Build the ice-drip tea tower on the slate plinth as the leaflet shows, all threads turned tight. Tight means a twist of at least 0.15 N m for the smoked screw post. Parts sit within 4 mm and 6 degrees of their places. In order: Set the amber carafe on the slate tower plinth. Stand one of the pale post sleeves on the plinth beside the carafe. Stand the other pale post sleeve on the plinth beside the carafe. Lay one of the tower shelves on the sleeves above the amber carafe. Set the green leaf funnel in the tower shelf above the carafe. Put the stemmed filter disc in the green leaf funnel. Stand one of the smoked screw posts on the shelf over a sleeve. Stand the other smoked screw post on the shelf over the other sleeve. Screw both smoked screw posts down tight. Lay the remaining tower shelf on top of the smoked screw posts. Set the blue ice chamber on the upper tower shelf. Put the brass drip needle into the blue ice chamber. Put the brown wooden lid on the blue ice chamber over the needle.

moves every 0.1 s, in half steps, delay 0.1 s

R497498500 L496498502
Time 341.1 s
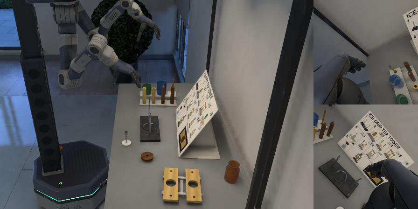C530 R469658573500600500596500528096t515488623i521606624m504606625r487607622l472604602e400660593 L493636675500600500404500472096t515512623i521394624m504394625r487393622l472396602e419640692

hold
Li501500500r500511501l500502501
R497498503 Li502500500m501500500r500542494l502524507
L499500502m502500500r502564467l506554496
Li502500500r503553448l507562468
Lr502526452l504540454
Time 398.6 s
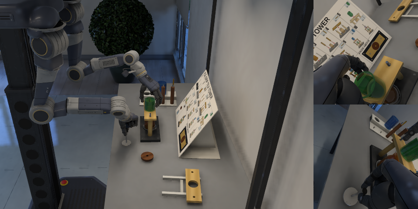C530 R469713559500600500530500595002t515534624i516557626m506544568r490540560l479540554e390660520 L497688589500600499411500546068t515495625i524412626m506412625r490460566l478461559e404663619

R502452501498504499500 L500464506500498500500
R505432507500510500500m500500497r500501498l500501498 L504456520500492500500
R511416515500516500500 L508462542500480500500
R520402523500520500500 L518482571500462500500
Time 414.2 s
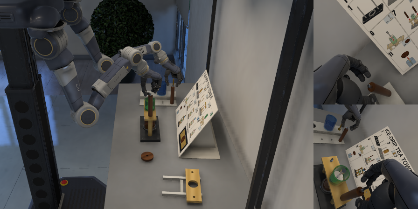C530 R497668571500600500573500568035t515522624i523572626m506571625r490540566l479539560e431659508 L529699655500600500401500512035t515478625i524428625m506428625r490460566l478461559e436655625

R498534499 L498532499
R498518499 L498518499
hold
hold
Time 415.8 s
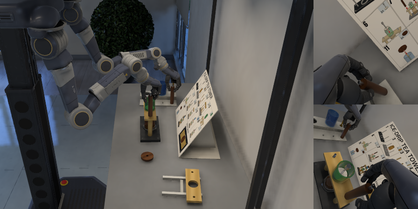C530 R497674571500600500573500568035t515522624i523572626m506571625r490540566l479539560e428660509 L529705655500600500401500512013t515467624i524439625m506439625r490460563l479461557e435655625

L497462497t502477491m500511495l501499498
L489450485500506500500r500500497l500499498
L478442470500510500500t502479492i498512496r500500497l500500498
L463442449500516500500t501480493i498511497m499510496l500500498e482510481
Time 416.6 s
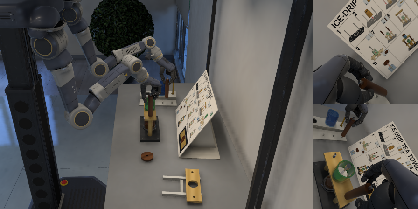C530 R497674571500600500573500568035t515522624i523572626m506571625r490540566l479539560e428660508 L517684638500600500405500531013t515467624i525439625m506439625r490459557l478459552e426659620

L440450416499526502500i498508497m500507497
L444450419499526502500t501486495r499498499
L445452420499526502500
L451458428499522502500t501485495
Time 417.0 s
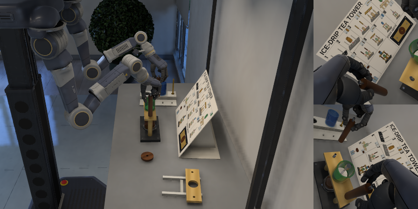C530 R497674571500600500573500568035t515522624i523572626m506571625r490540566l479539560e428660508 L505673620500600500413500549014t515467624i524439625m506439625r490458556l478458551e419661618

L458468439499518502500t501482494i498509497m500508497
L466482451499514502500t502480493i498510497m500509496
L475492465499510502500
L486498483
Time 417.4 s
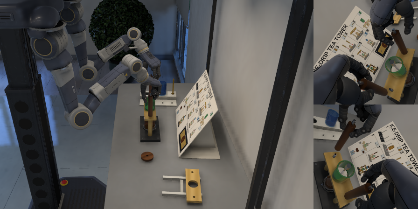C530 R497674571500600500573500568035t515522624i523572626m506571625r490540566l479539560e428660508 L496667608500600500420500559013t515467624i524439625m506439625r490457556l478458551e416661618

hold
hold
Lt501481494
L500502500497500497500
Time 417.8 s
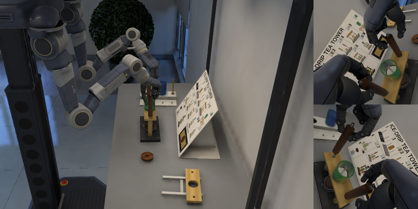C530 R497674571500600500573500568035t515522624i523572626m506571625r490540566l479539560e428660508 L495667607499600500420500560013t515467624i524439625m507439625r490457556l478458551e416661618

L501506498494500498500
L498508499t501482494i498509497m499508497
L497510500t501483494
L497512500t501484495i498508497
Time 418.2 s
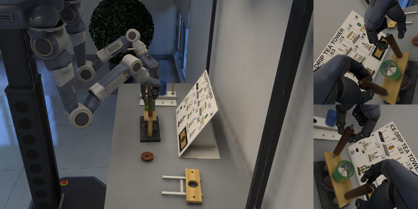C530 R497674571500600500573500568035t515522624i523572626m506571625r490540566l479539560e428660508 L496670606500600497420502560013t515467624i524439625m506439625r490457556l478458551e414662618

L498510499
L498510499t502485495m500507497
L498510499
L497510500
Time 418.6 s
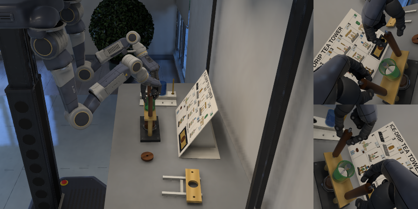C530 R497674571500600500573500568035t515522624i523572626m506571625r490540566l479539560e428660508 L496672606500600497420502560014t515467624i523439625m506439625r490457556l478458551e413662618

L497510500t501484495i499509497m500508497
L497510500
L498508499
L498504499
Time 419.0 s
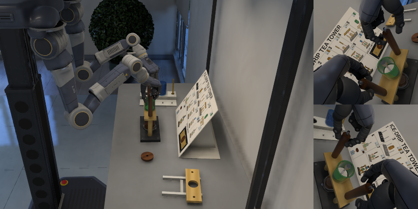C530 R497674571500600500573500568035t515522624i523572626m506571625r490540566l479539560e428660508 L496674606500600497420502560013t515467624i524439625m506439625r490457556l478458551e411662618

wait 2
Rt500506500i500494500m500495500
R498498499500502500500t500512500i500488500m500488500 L497498500501508498500
R498498499500514500500t500508499i500495499m500497499r500500499l500500499 L497500500503544500500
R498500499500528500500t500502500i500497500m500498500r499500500l501500500 L498502499504582501500
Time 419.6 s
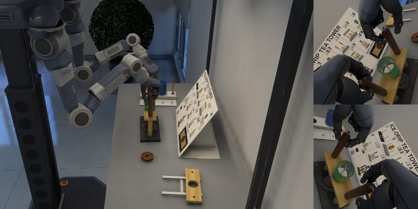C530 R497674571500600500575500566021t515529625i524565626m506565626r490540566l479539560e427660509 L496674606501600498425502566013t515467624i524439625m506439625r490457556l478458551e415662618

R498502499500534500500t500502500i500497499m500499499r500500501 L500502500504600501500t501486495
R498500499500534500500t501510497i499491498m500492498r500500499l500500499 L499502502503600500500
R497498500500528500500t502522492i498486496m500487496r500500497l500500497 L499500502500580500500
R497498500498520499500t503527488i497483494m499485494r500500497 L498500499500560500500t501483495i498509497e547480525
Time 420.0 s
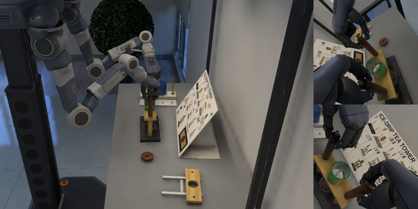C530 R497674571500600500589500546015t515533624i524563625m506564625r490540566l479539559e426660510 L496674606500600500486500599013t515467624i524439625m506439625r490457556l478458551e432657621

R496498499498516499500r500500497l501501497 L498500499500552500500t501481494i498510497m500509496e535482552
R497498497500516500500t503526489i497484494m499486494r500500497l501501497 L497500500500550500500e533476571
R498498499500520500500 L498500499500556500500e538464581
R498498499500522500500t503524490m500487494r500500497l500500498 L498500499500564500500t500482494m500508497e547452580
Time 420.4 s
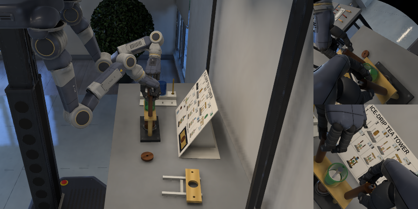C530 R497674571500600500595500532013t515534623i523562625m506562625r490540561l479540555e427660511 L496674606500600500533500594013t515467624i524439625m506439625r490457556l478458551e439651635

R497498497500524500500t503523491i498485495m500488495r500501497l500500498 L498500499500570500500t500483495i498509497m500507497e554440571
R497498497500528500500t503521491i498486495m500489495 L498500499500582500500t500484495e568422562
R497498497500532500500t502520492r500501497l500501498 L498500499500596500500t500485495i498508497e580404548
R497498497500534500500t502519493i498487496m500490496 L498502499500602500500t500486495m500506497e581396526
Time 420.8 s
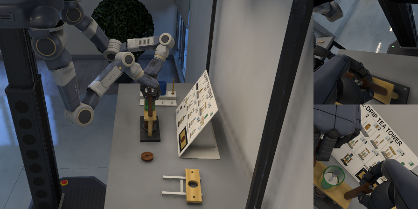C530 R497674571500600500599500514013t515534623i524562625m506562625r490541558l479540553e429660513 L496674606500600500577500564013t515467624i524439625m506439625r490457556l478458551e453635649

R497498497500534500500t502518493r500501498e527492508 L498500499500598500500i499507498e572402502
R497498497500522500500l500501499 L498500499500562500500t501485495i499508497m500507497e546438493
Rt501517494r500501499 L498500499500522500500t502481494i499510497m500509497
Rt501516494i498488496m499491496r499502499 Lt502480493i498511496m499510496
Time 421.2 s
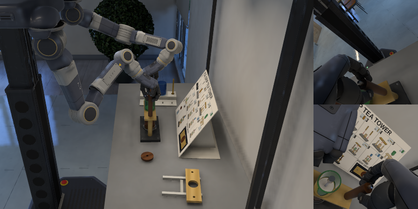C530 R497674571500600500600500495013t516534623i524562626m506562625r490542556l478541551e432659514 L497675606500600500599500513014t514467624i524439625m507438625r490457556l478458551e463621650

Lt503480493
Rt501513496i498491497m500493497r500501500 Lt502484495i498508498m499508497
Rt500505499i499496499m500497499r500499500 Lt501494498i500503499m501503499
R497496497499496502500t500499500i500501500m501501500r501499500 L497498497501496498500t500501500i501499500m501499500e506488502
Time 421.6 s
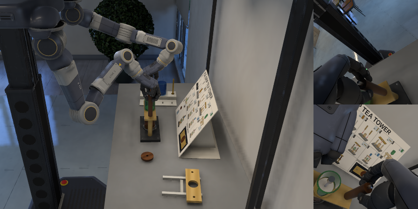C530 R497674571500600500600500495014t516534624i524562626m506562625r490543556l478542551e432659514 L496675607500600500599501513014t513468624i524440625m506438625r490457556l478458551e463621650

R497498497499460502500t500498500i500502500m500502500 L498500499501462498500t500502500i500498500m501498500e496478529
R500500497499418502500t500497500i500503500m500503500 L500500500501420498500t501503500i500496500m500497500e477480557
R498500499500398500500t500497500i500503500m500503500 L498500499500400500500t501503500i500496500m500497500e453506566
R498500499501394498500m500503500 L497500497498398499500
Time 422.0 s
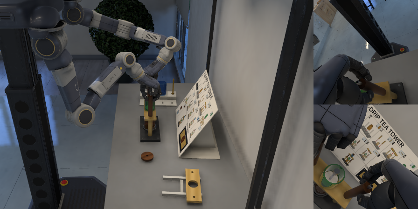C530 R497674571499600499590501543020t516531624i524566626m506566625r491542556l478542551e428660510 L496675607499600501582500558021t514471624i524436625m507433626r490457556l478458551e458619660

R498498499503394500500m500501500 L498498496498396499500t500502500
R501498498503394500500 L498498496498396499500m500500499
R501498498503394500500t499499500r500498503l500499501 L498498496498398499500
R500498497503394500500t499498500i499500499r499498506l501498505 L497498497500398500500
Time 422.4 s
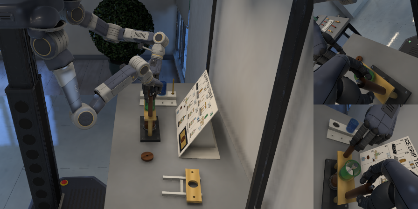C530 R497674571500600499532501595023t516529624i524567626m506567625r491542556l478541551e437657504 L496675607500600500517500599024t513472624i524434625m507433625r490457556l478458551e439630670

R500496497502394501500r499499505l500499504 L497498497500398500500e410542515
R501496498502394501500r500500503l500499503 L497496497500398500500
R500496500503394500500r500500502l500500502 L497498497500398500500
R500498500503396500500r500500502 L495500496501398498500
